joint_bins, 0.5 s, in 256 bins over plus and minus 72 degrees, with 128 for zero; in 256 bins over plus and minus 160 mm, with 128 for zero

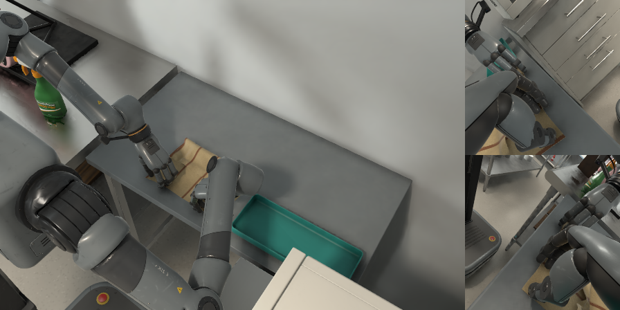R joints 2 51 -19 116 82 -81 -69, 406 -222 16, 0 -1 -100, -16 99 -1, 34, tips 17 21 124, 26 71 124, 6 72 124, -15 72 121. L joints 71 48 -100 116 76 -26 -15, 399 -33 17, 1 -1 -100, 11 99 -1, 34, tips 16 -21 123, 26 -72 125, 6 -72 125, -15 -72 121. Torso joints 741. Base. Camera -105 -698 1131, 50 38 -78, 60 -80 0

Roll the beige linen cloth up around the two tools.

128 128 128 129 128 128 130 49 128 134 128 128 121 128 128 121 128 128 122 128 128 126 128 127 127 128 129 49 128 123 128 127 138 129 128 135 129 129 135 128 128 128 128 128
